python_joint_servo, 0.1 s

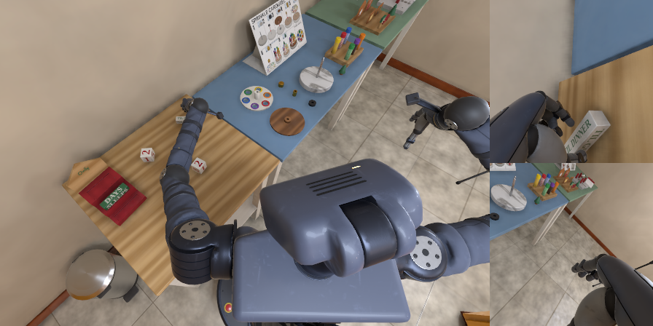R joints 100 83 -71 126 -107 101 -113, 432 -394 327, 0 0 -100, 86 -50 0, 96, tips 15 -12 123, 21 106 124, 4 106 125, -13 107 122, -28 104 102. L joints 51 25 -36 56 6 -65 11, 725 388 35, -2 50 -87, -100 -4 1, 23, tips 15 -21 124, 15 -73 125, 6 -43 74, -10 -40 66, -21 -39 60. Torso joints 742. Base. Camera -8 131 906, 49 -1 -87, 1 -100 2
right.servo_j([1.738, 1.445, -1.230, 2.200, -1.876, 1.756, -1.976])
right.gripper.move(0.096)
right.move_thumb(0.015, -0.012, 0.123)
right.move_index(0.021, 0.106, 0.124)
right.move_middle(0.004, 0.106, 0.125)
right.move_ring(-0.013, 0.107, 0.122)
right.move_little(-0.028, 0.104, 0.102)
left.servo_j([0.895, 0.430, -0.629, 0.972, 0.108, -1.126, 0.194])
left.gripper.move(0.023)
left.move_thumb(0.015, -0.021, 0.124)
left.move_index(0.015, -0.073, 0.125)
left.move_middle(0.006, -0.043, 0.074)
left.move_ring(-0.010, -0.040, 0.066)
left.move_little(-0.021, -0.039, 0.060)
torso.move(0.742)
base.move(0.000, 0.000, 0.000)

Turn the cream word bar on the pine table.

left.servo_j([0.885, 0.431, -0.628, 0.951, 0.104, -1.095, 0.198])
left.gripper.move(0.013)
left.move_thumb(0.015, -0.028, 0.124)
left.move_index(0.016, -0.067, 0.125)
left.move_middle(0.006, -0.043, 0.075)
left.move_ring(-0.010, -0.040, 0.067)
left.move_little(-0.021, -0.039, 0.059)
